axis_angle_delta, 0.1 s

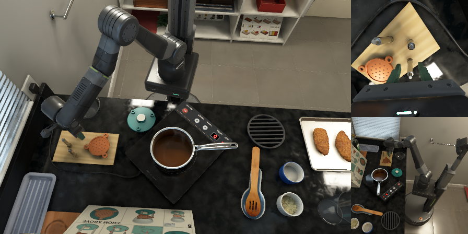R 571 -297 56, 0 0 -100, -41 -91 0, 46. Base. Camera 868 199 1010, -45 -9 -89, -24 97 3

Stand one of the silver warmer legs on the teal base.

position: 0.0 0.0 0.0; gripper: 0.6
base: 0.0 0.0 0.0
